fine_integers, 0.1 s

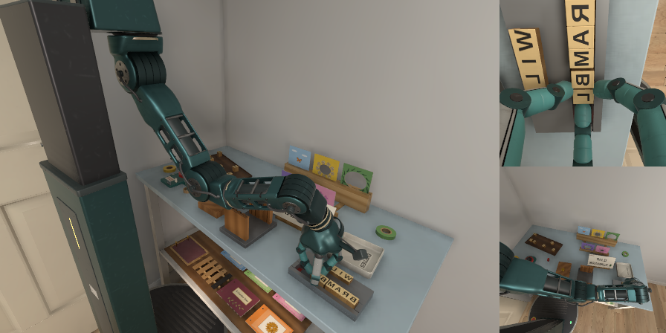R 146 -531 35, 0 0 -100, -78 63 0, 20, tips 0 -19 152, 18 10 152, -12 7 151. Camera -330 -689 538, 72 55 -42, 62 -79 2
14603,-53103,3515,13479,-28362,21,1971,0,-1948,15226,1811,1046,15218,-1218,703,15061

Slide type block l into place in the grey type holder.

14583,-53095,3501,13480,-28358,14,2028,0,-2048,15226,1912,1146,15218,-1318,803,15061
